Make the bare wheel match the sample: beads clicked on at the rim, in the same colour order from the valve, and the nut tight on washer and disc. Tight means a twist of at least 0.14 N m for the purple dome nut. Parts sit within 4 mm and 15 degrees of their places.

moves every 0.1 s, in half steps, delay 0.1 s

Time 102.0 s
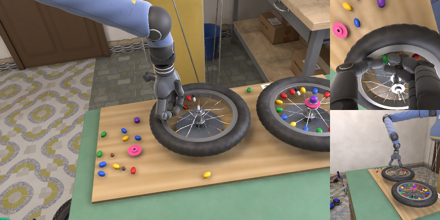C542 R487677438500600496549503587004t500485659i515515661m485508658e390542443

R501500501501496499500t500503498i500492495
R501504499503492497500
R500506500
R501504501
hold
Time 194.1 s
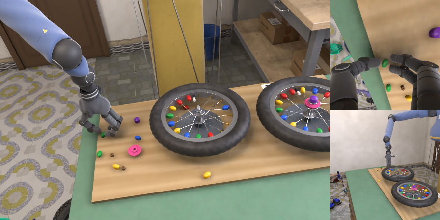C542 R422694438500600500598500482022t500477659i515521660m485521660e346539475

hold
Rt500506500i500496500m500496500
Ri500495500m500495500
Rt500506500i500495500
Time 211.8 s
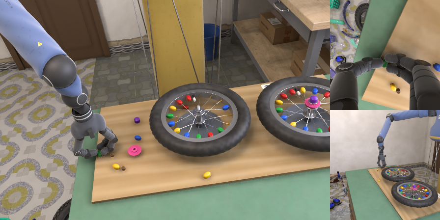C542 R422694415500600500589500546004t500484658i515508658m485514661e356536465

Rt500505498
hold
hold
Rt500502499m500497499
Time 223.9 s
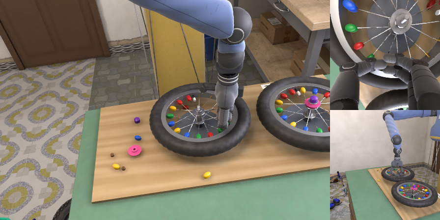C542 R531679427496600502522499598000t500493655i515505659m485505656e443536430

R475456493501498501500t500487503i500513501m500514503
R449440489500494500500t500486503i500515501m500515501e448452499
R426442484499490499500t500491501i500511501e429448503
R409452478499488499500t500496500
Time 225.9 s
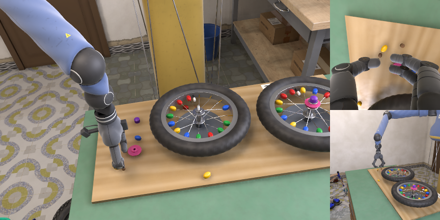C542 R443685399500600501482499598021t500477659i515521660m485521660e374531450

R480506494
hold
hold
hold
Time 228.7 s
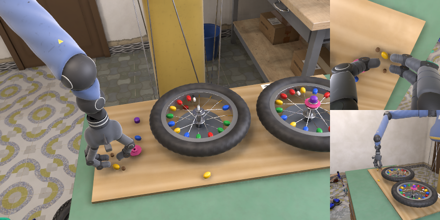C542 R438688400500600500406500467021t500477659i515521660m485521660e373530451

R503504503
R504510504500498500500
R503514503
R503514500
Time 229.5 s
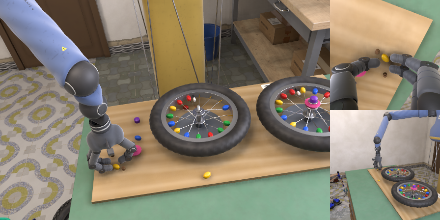C542 R439693400500600500406500466021t500477659i515521660m485521660e374533450

hold
hold
Rt500505500i500496500m500496500
Rt500506500i500495500
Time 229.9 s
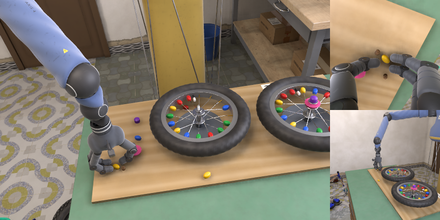C542 R439694400500600500406500466021t500477659i515521660m485521660e375534450

Ri500495500m500496501
Rt500504500i500495500m500495500
Rt500503500i500495500m500495500
Rt500503500i500495500m500495500
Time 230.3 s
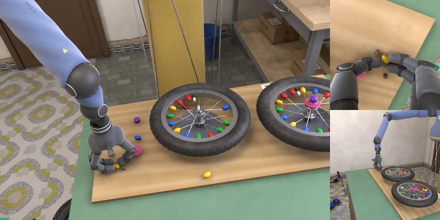C542 R439694400500600500406500466010t500483659i515516660m485516660e375534450

Rt500498499i500500499m500495500
R500498503m500495500
Rm500495500
Rt500502499i500498499m500500499
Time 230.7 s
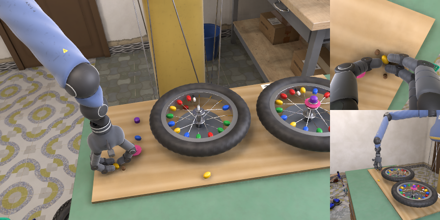C542 R439694400500600500406500466008t500482658i515515660m485510660e375534450

Rt500505499i500496499m500500499
Rt500505500i500495500m500498500
Rt500501500i500499500m500500501
Rt500502499i500498499m500499500
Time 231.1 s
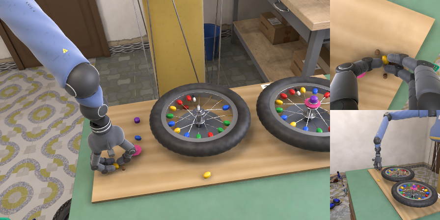C542 R439694400500600500406500466005t500484659i515514660m485509659e375534450

Rt500504497i500496497m500498498
hold
Ri500495497m500497499
Rt500504498i500495498
hold
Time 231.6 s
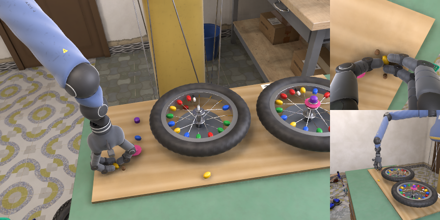C542 R439694400500600500406500466003t500485658i515515660m485505658e375534450

hold
Rt500502499i500497499
Rt500499500i500499500
Rt500498500i500502500m500502500
Rt500497500i500503500m500504500
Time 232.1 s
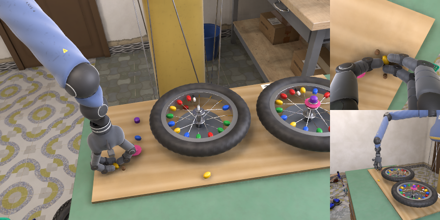C542 R439694400500600500406500466003t500484658i515515660m485505658e375534450

Rt500494500i500507500m500512501
Rt500496500i500504500m500512501
Rm500510501
Rm500505501
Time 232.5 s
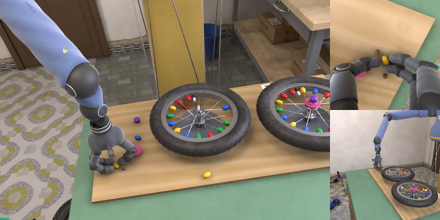C542 R439694400500600500406500466015t500479659i515520660m485514659e375534450

hold
hold
R500496503500498500500
R498496504500494500500
R498496507500490500500
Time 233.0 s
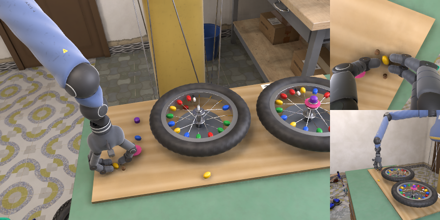C542 R438694400500600500406500466018t500479658i515520660m485519660e375534450

R498498507500488500500
R500498506500492500500
hold
hold
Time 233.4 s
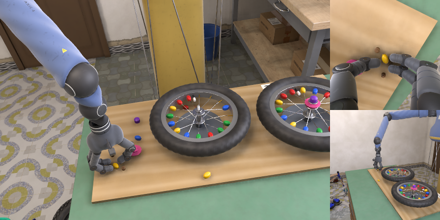C542 R438695401500600501409500459018t500479658i515520660m485519660e374533450

Rt500505500i500495499m500496500
Rt500506500m500495500
Ri500495500
R500496503t500504500i500495500m500495500
Rt500499500i500499500m500495500
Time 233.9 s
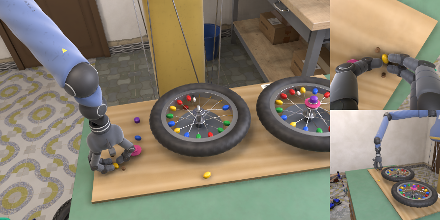C542 R438694401500600501409500459009t500484658i515516660m485515660e374533450

Rt500498500i500501500
Ri500501499m500495500
Rt500501500i500499500m500501500
Rt500503498i500497499m500500499
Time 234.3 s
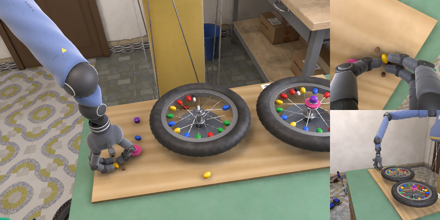C542 R438694401500600501409500459008t500483659i515516660m485510660e374533450

Rt500506500i500495500m500497500
Rt500501500i500499500m500500501
Rt500502499i500498499m500499500
Rt500503497i500496497m500499498
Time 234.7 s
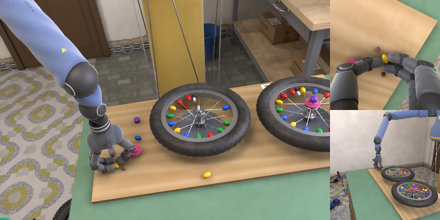C542 R438694401500600500409500459005t500485659i515515661m485508660e374533450

Rt500505497i500495497m500498498
Rt500504497
Rt500505497i500494497m500498499
Rm500498500
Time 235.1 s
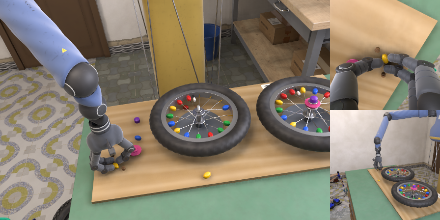C542 R438694401500600501409500459004t500485659i515515661m485507658e374533450

Rt500505498
hold
R501494501
R504484502499498501500
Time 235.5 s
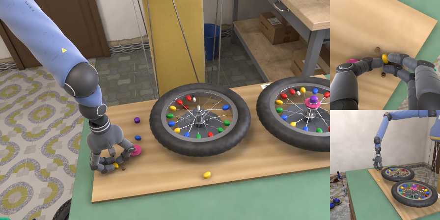C542 R438694401500600501409500459003t500485659i515515661m485506658e374533450

R510472505
R524462511500496500500
R542454516500492500500
R561448522501488501500e525474483
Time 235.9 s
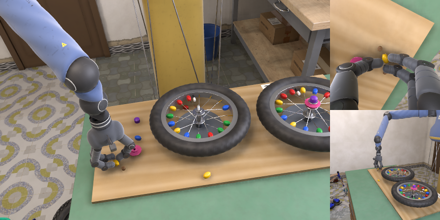C542 R440690402500600500409500458003t500485659i515516661m485505658e374531451

R575444529501484501500e533470477
R584442529501482501500
R585444533501482501500
R589444532501482501500
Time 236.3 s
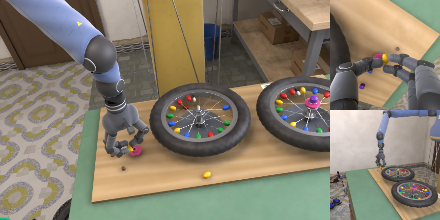C542 R454679407500600500414500448003t500485659i515516661m485505658e379524447

R592450535501482501500
R596460534501482501500
R598470535501480501500e569488466
R600480538503480500500e578492466
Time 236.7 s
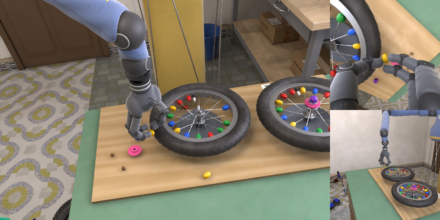C542 R473669414499600500422499438003t500485659i515516661m485505658e390520441

R600484538501480501500
R602484537500480500500
R602492540500478500500
R602492537500478500500
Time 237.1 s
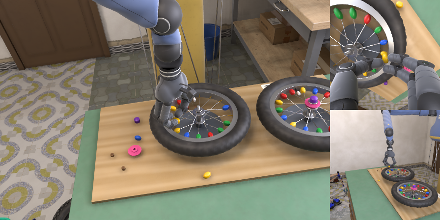C542 R494666421498600501432499427003t500485659i515516661m485505658e407519435

R600498538501480501500
R600508538501480501500e598514480
R598516535500480500500e597518484
R586518532500482500500e583520489
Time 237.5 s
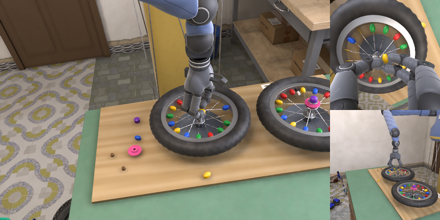C542 R515666429497600501444499417003t500485659i515516661m485505658e427520430

R572518528500486500500e572520493
R556514522500490500500e554520497
R542510516499492499500e540518499
R522504509
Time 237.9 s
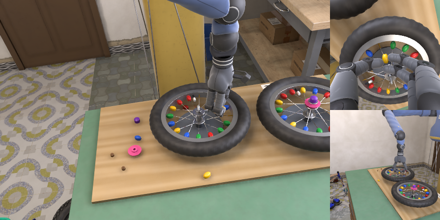C542 R530671435496600501453499412003t500485659i515516661m485505658e443524428

hold
hold
hold
R508502500503490497500
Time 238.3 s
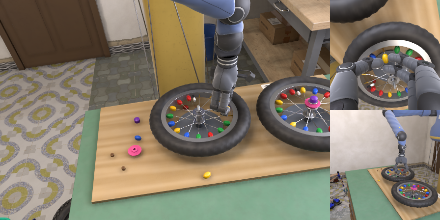C542 R533671436497600500455499411003t500485659i515516661m485505658e445525428

R514506501506482495500
R514512501506482495500
R511516503504488496500
R506518503
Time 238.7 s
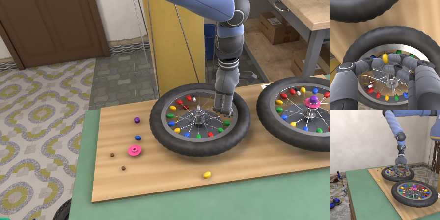C542 R535673436500600503464503407003t500485659i515516661m485505658e445526429

R503518503
R500518503
R500516503
R501508501
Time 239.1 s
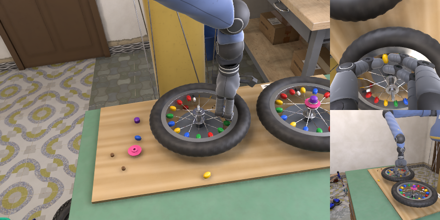C542 R535677436501600505466504406003t500485659i515516661m485505658e446529429

hold
hold
Rt500503498i500495498
Rt500501499i500498499
Rt500499500i500501500m500501500
